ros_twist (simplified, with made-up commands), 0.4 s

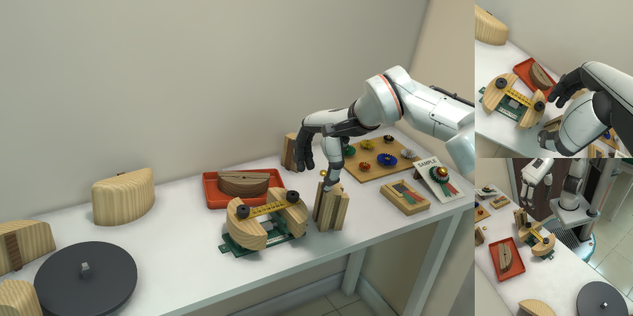R 400 245 1025, 0 0 -100, 94 34 0, 60, tips 22 26 176, 34 107 178, 9 107 178, -14 57 94, -30 56 84. Base. Camera -464 561 1681, 81 -13 -57, -11 -99 6

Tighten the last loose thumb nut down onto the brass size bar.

finished: true
